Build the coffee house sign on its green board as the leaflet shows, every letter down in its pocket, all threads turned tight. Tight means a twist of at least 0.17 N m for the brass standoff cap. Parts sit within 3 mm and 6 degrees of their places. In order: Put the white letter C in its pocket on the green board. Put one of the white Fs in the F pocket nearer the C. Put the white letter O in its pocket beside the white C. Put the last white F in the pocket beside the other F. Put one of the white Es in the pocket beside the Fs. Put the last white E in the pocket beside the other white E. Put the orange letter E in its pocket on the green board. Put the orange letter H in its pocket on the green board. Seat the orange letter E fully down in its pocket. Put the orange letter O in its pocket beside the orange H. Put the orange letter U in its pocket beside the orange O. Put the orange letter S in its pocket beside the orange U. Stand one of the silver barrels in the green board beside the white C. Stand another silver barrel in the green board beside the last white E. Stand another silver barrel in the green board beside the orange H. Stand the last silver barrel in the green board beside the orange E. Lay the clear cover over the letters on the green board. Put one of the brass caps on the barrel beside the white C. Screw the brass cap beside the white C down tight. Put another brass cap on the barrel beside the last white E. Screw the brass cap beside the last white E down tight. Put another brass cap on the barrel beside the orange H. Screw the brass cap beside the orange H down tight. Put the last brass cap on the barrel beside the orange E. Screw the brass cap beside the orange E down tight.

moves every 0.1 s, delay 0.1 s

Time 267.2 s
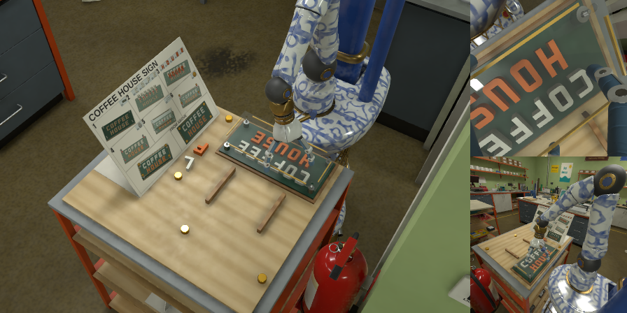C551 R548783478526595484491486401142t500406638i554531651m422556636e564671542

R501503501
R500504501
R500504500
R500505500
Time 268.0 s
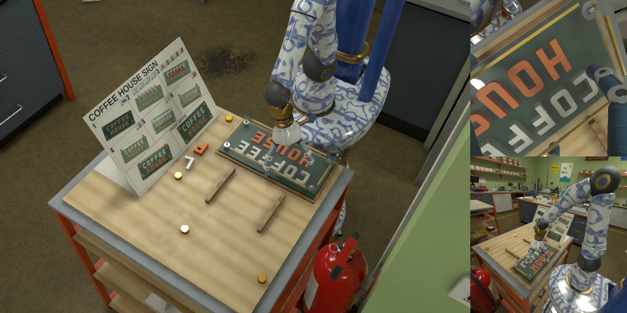C551 R548787478526595484491486401142t500406638i554531651m422556636e561671541

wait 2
R500500500t500522509m526474512
Rt500507504m508493506
Rt500499500i501500500m499500500
Rt500499500i501501500m498500499
Rt500499500i502502500m498499499
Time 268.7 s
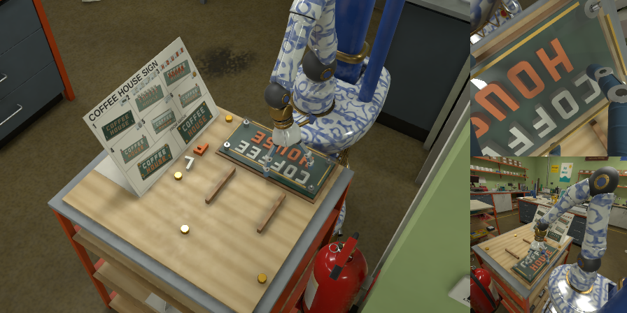C551 R548788478526595484491486401142t500403637i554530651m421558635e560672540

Rt500499500i503502501m498499500
Rt500497498i510506499m493500498
Rt500495495i526515488m487500494
Rt500492492i529517483m486500493
Rt500494494i525514484m492498496
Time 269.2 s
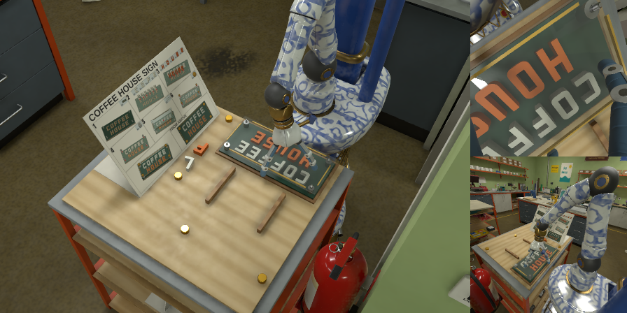C551 R548788478526595484491486401142t500398634i571541646m410558631e560672540

Rt500498497i514508489m498497499
Rt500501500
Rt500501501i503502497m500499500
Rt500501501
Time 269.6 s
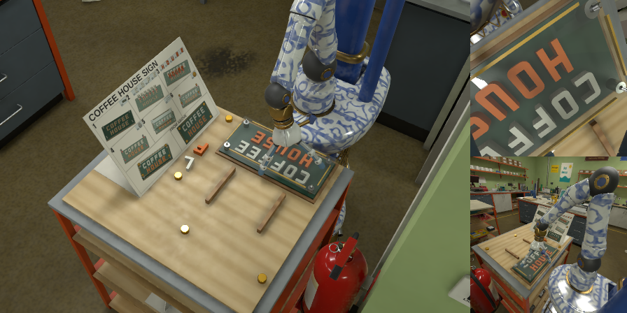C551 R548788478525595484491486401142t500395630i590551633m407555630e560672540

R500499500
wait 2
Rm500499500
R500499500m501499502
Rm503498502
R500497500
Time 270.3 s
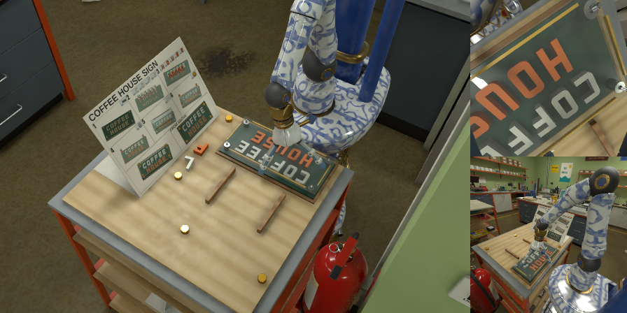C551 R548788478525595484491486401142t500395630i591552632m406555630e560672540

R500489500
R500479500m501499501
R500476501
R500479500
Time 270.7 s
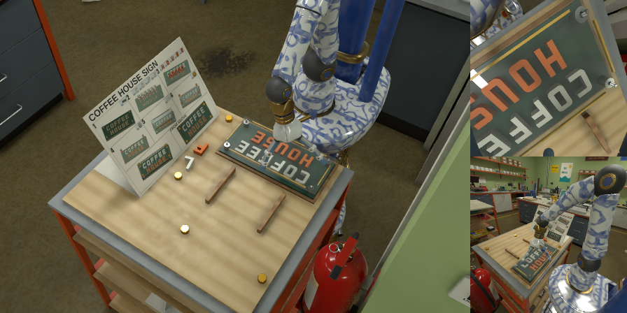C551 R549781478525595484491486401142t500395630i591552632m409553632e565671542

R499487499
hold
R500500500
hold
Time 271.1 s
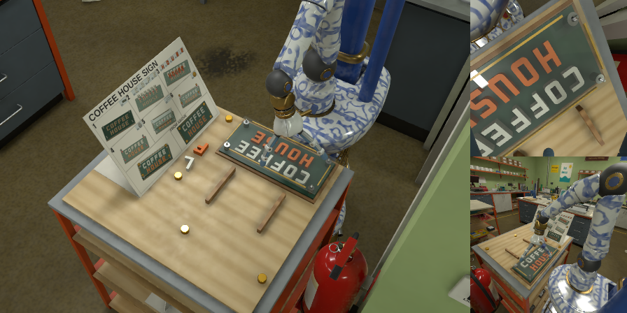C551 R548777478525595484491486401142t500395630i591552632m409552632e569670544

R500500499500501500500t500502502i497499502m502499501
R497500490499502500500t500508507i492496506m507496505
R494501479499503499500t500511509i489494508m510494508
R490502466498505499500t500512509i491495507m510494508
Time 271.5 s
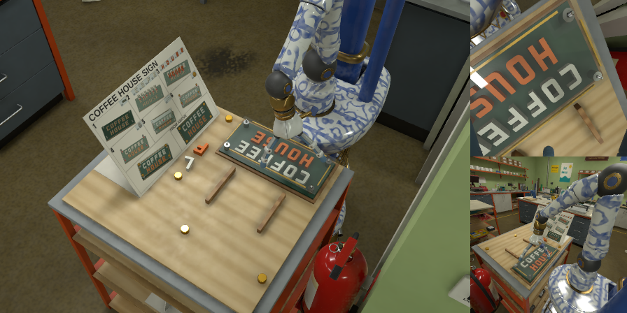C551 R548777475525595483489485402142t500400635i586550636m413550635e568670544

R487502454497507499500t500511508i491495507m509495507e460509482
R486502446497508499500t500511507i490494507m511494507
R484502441496509498500t500510505i489493506m512493506
R484503440495509498500t500509503i489493504m511494504
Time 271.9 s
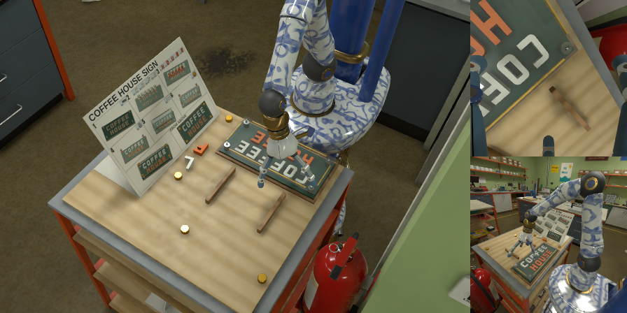C551 R542778455525594478479483404142t500415645i575543644m425543644e551674535

R484503440495510499500t500507501i490494502m509495502
R484503440495510499500t500505500i490495500m510494500
R484503439495509498500t500504500i490495500m510494500
R484502440495509498500t500506500i491495500m509495500
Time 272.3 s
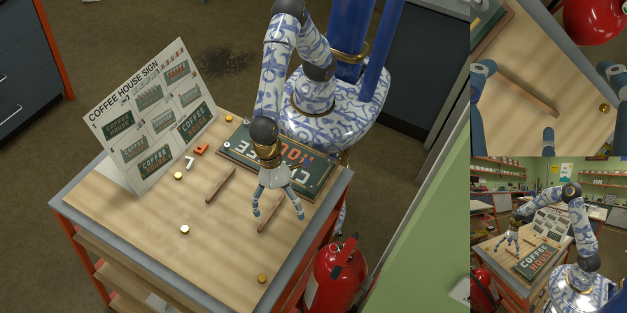C551 R535780428525592470465479409129t500424647i561535647m439535647e539684520

R484502440495509498500t500510500i490494500m510495500
R484503440495509497500t500509500i490494500m510494500
R483503440496509497500t500509500i491494500m509494500
R484503444496509498500t500508500i490494500m510494500
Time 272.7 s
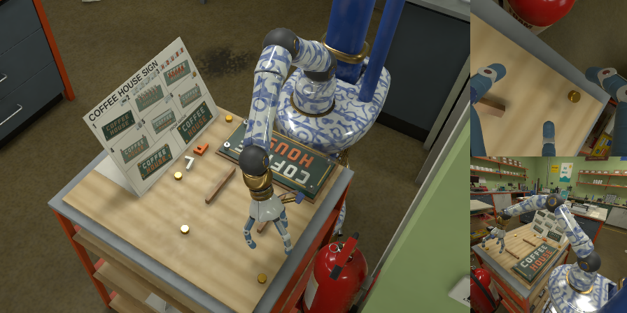C551 R529781402525589463452478415104t500435647i549529647m451529647e533698503

R487504450495508498500t500508500i490494500m510494500
R490507463496506499500t500509500i490494500m510494500
R494508477497504499500t500509500i490494500m510494500
R497505489t500510500i489494500m511494500
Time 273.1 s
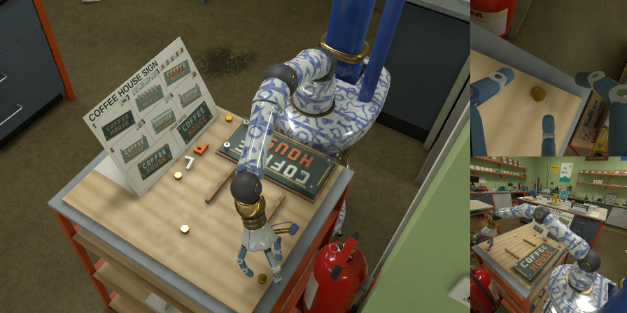C551 R524784383523587457444476421079t500445647i538522647m462522647e533715488

Rt500509500i489494500m511494500
Rt500511500i495497500m505497500
Rt500512500i495497500m505497500
Rt500513500
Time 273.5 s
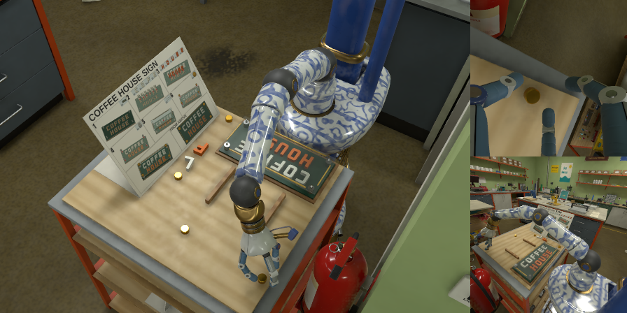C551 R523785382523586456443475422055t500458647i528516647m472516647e533718486

Rt500508500
Rt500507500
hold
hold
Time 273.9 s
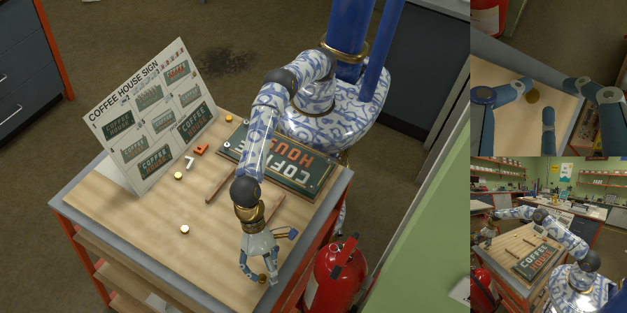C551 R523785381523586455443475422043t500470647i525514647m475514647e533718486

hold
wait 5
R497508501
R495516502500499501500
R496518502
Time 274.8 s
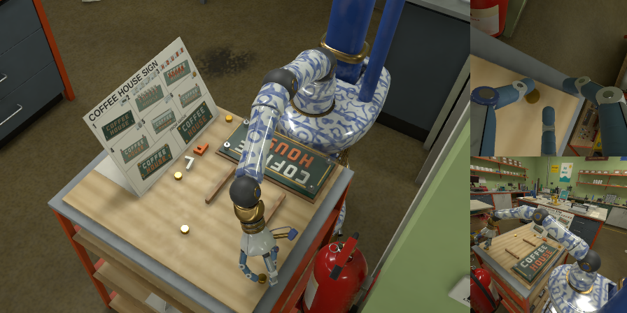C551 R523786382523586455443475422042t500471647i525514647m475514647e533718486

R499513501500500500500
R500507500
hold
hold
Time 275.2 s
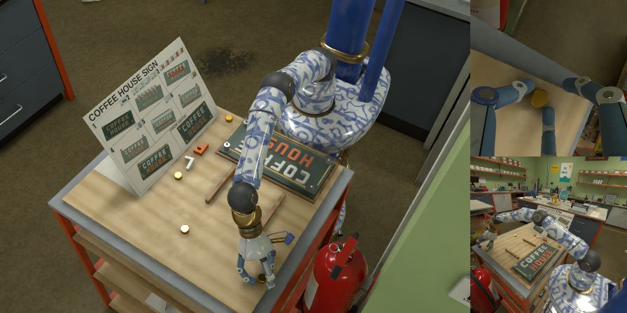C551 R522792382523587456443475422042t500471647i525514647m475514647e532720486

Rt500506500m509495500
Rt500516499
Rt500514499
Rt500510499m504498499
Rm506494497
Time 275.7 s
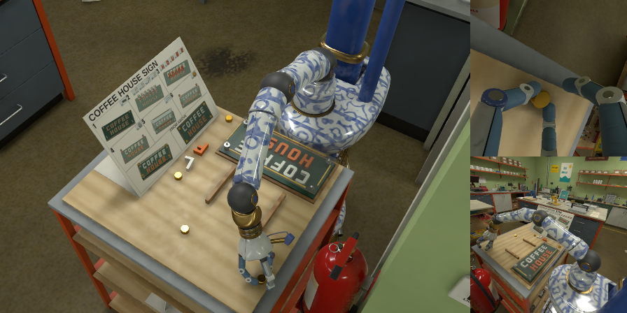C551 R522792382523587456443475422031t500481648i525514647m481513648e532720486

Rm508490495
Rm511487493
Rm512484492
Rm511483492
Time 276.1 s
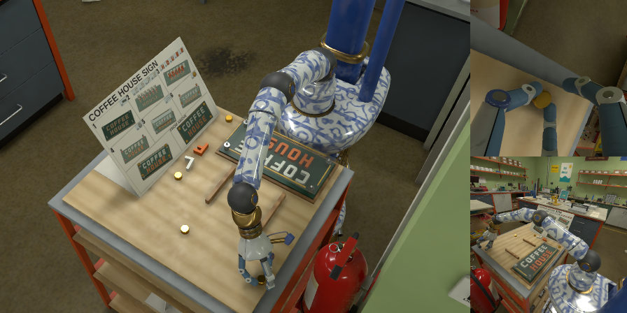C551 R522792382523587456443475422030t500482648i525514647m482513647e532720486

Rm510482492
hold
hold
R501491502
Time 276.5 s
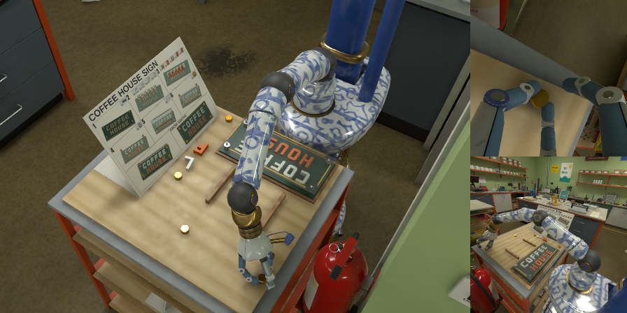C551 R522792382523587456443475422031t500479649i525514647m482509647e532720486

R503481505
R511478519501498500500
R520481534501496499500
R526486545501495499500
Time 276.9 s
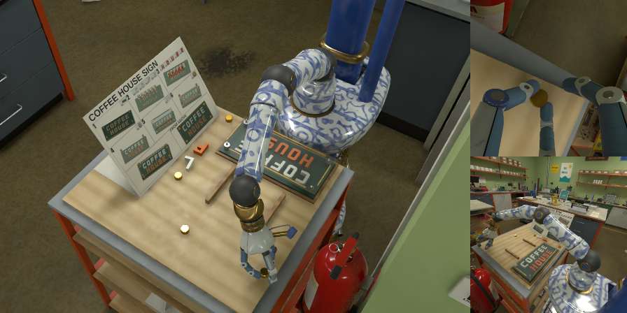C551 R524786385524587456444475421032t500478650i525514647m481507646e532713489

R529491551502494499500
R531493554502494498500
R531494554502494498500e505468538
R531495553503494498500
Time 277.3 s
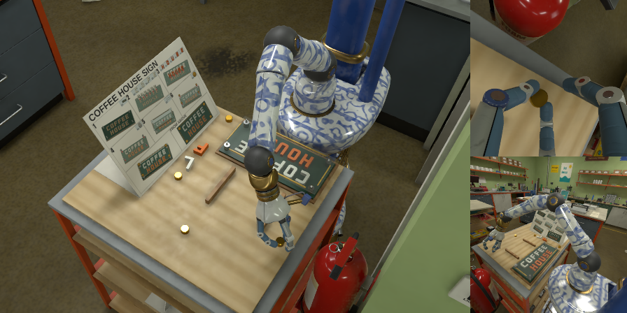C551 R536781406528587459450476417032t500478650i525514647m481507646e534694506

R531495553503493498500
R531494553502493498500
R531494553502494498500
R529495549502494498500
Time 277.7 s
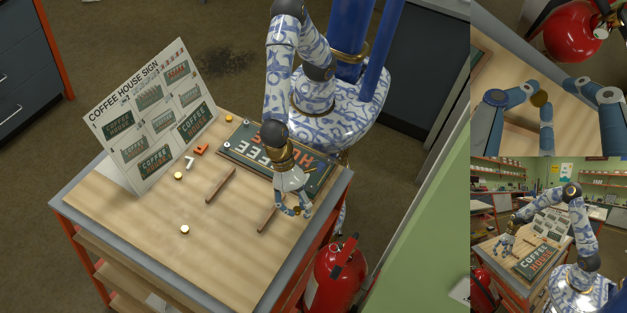C551 R550779430533587463457479412032t500478650i525514647m481507646e539682522

R525497544502494498500
R519501533502496498500
R512504521
R506503510501498499500
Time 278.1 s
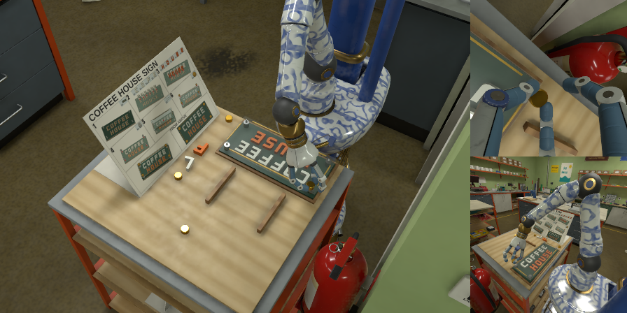C551 R560778448537587467463481409032t500478650i525514647m481507646e549675534

R502501504
hold
hold
hold
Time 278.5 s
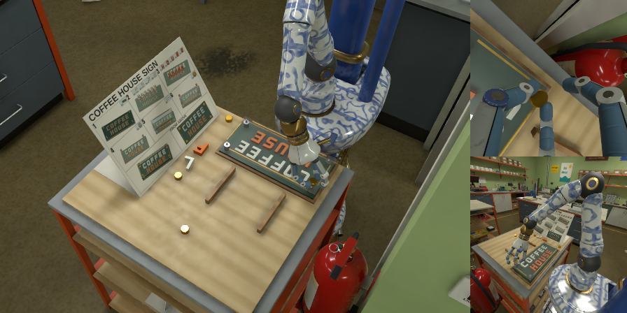C551 R562778451538587468464482408032t500478650i525514647m481507646e550675535

R500500498
R500499497
R499499498
R500500499
R500502500
